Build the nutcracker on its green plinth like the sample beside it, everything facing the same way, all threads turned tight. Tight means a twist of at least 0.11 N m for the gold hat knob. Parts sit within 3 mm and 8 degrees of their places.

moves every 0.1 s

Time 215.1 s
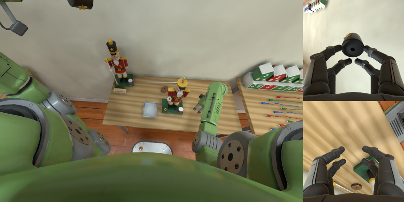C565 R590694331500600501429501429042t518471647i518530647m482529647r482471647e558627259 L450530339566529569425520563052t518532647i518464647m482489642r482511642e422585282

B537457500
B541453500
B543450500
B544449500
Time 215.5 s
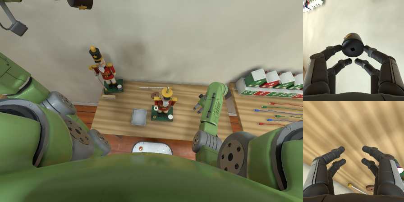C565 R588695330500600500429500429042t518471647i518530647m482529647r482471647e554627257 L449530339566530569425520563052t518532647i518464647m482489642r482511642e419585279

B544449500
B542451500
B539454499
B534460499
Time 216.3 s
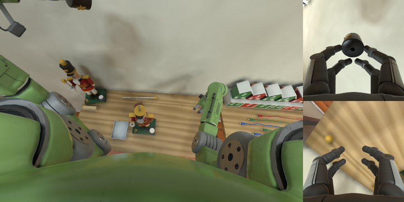C565 R587695329499600500429500429042t518471647i518530647m482529647r482471647e556627257 L448530338566530569425519563052t518532647i518464647m482489642r482511642e420585279

hold
hold
hold
hold
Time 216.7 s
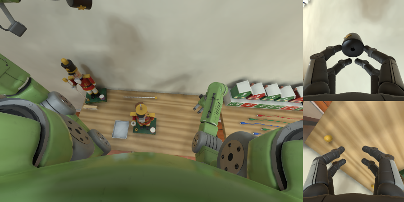C565 R589694330500600500429500429042t518471647i518530647m482529647r482471647e559627260 L449530339566530569425520563052t518532647i518464647m482489642r482511642e423585282

hold
hold
hold
hold
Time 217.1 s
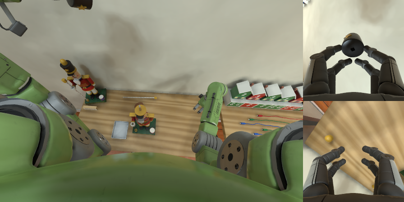C565 R588695329500600500429500429042t518471647i518530647m482529647r482471647e557627259 L449530339566530569425520563052t518532647i518464647m482489642r482511642e421585281

hold
hold
R508502506
R517505514
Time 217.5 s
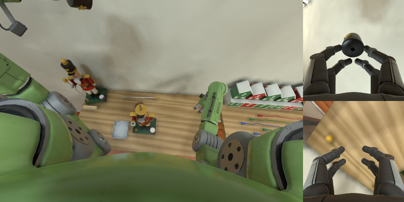C565 R591695332500600500429500429042t518471647i518530647m482529647r482471647e559627261 L449530339566530569425520563052t518532647i518464647m482489642r482511642e422585282

R528507523
R534510528
R535514528
R531519524
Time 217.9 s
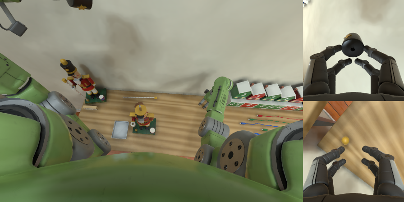C565 R603700342499600499429499429042t518471647i518530647m482529647r482471647e567625274 L449530339566530569425520563052t518532647i518464647m482489642r482511642e422585281

R520520515
R509518506
R502511501
R500504499
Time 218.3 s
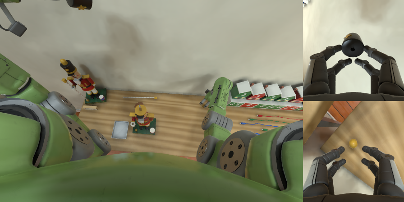C565 R607707346500600500429500429042t518471647i518530647m482529647r482471647e571624280 L449530339566530569425520563052t518532647i518464647m482489642r482511642e421585281

hold
hold
R500507499 L500491499
R500514499 L500482499e491486511
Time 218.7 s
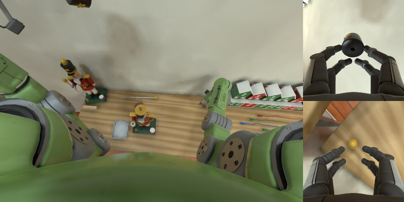C565 R607709346500600500429500429042t518471647i518530647m482529647r482471647e571625281 L449527339566530569425519563052t518532647i518464647m482489642r482511642e421584281

R500519499e501503502 L501474499e484479517
R500519499t500504500i500497500m500497500r500503500e503500506 L500470499e482476519
R500517499t500509500i500491500m500492500r500508500e503499506 L500472498e485477516
R501513499t500513500i500488500m500488500r500512500 L500479498e490483511
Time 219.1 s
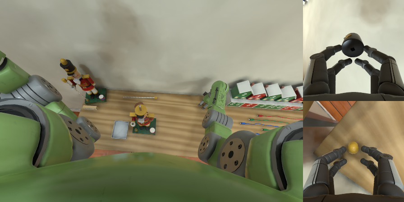C565 R608715346500600500429500429035t518475647i518527647m482526647r482474647e573625282 L449517339566530569425519563052t518532647i518464647m482489642r482511642e415574288

R500507498t500506500i500489500m500489500r500511500 L500489498e496492506
Rt500505500i500494500m500495500r500505500 L500495498e498498503
Rt500503499i500497499
Rt500508497i500492497m500494498r500506498
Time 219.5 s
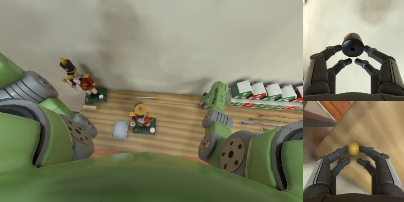C565 R608717345500600500429500429023t518481647i518521647m482517647r482483647e573625283 L449514339566530569425519563052t518532647i518464647m482489642r482511642e413571289

Rt500512495i500485494m500488495r500512495
Rt500514495i500481493m500486494r500514494
Rt500513495
R500497499t500513495i500481493
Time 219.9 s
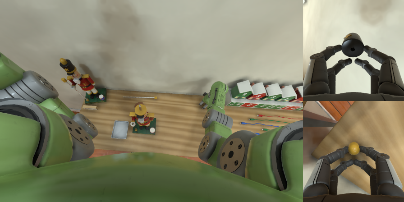C565 R607717345500600500429500429021t518483647i518520647m482506642r482494642e573625283 L449514339566530569425520563052t518532647i518464647m482489642r482511642e413571289

R496488500500499500500t500509497i500486495m500500501r500500501
R489478500500498500500t500506498i500490497m500505502r500496502
R471476502500495500500m500504502r500496502
R454481504500492500500t500508498i500489497m500502501r500498501
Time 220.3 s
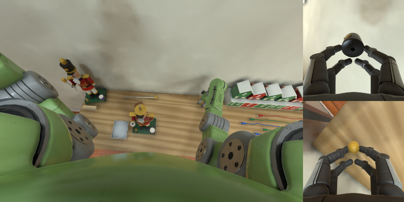C565 R599709346500600500433500426020t518483647i518520647m482510644r482490644e569625279 L449514339566530569425519563052t518532647i518464647m482489642r482511642e413571289

R442487505500490500500t500509497i500487496m500498499r500502499
R437492506500489500500t500510496i500485495m500496498r500504498
R435495506500489501500t500510496m500496498r500504498
R435495507500488501500i500484494
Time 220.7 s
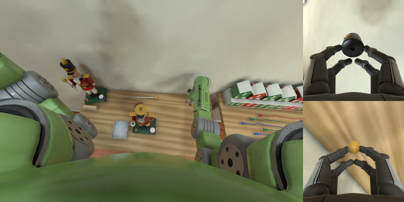C565 R574706349501600501445501416020t518484647i518520647m482507643r482493643e559626275 L449514339566530569425520563052t518532647i518464647m482489642r482511642e413571289

R435495506499487501500t500510496m500497499r500503499
R436495506499487501500r500502499
R436495506500487501500
R435495507500487501500
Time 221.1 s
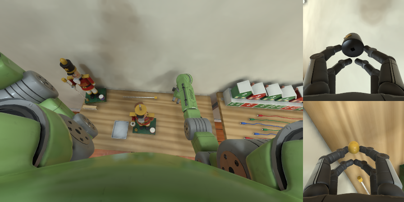C565 R546704352501600500462500407019t518484647i518519647m482507643r482493643e550626276 L449514339566530569425520563052t518532647i518464647m482489642r482511642e413571289

R435495506500487501500
R436494506500487501500i500485495m500499500
R437490506500487501500
R439483505500487501500
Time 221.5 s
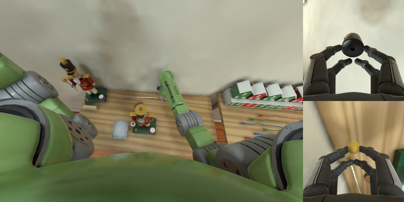C565 R520700354501600500480500402019t518484647i518519647m482507643r482493643e541623281 L449514339566530569425520563052t518532647i518464647m482489642r482511642e414571289

R445471503500486501500
R452459501500486501500t500509497i500486495r500501500
R462449499500487501500 L502499497
R470444497500487501500
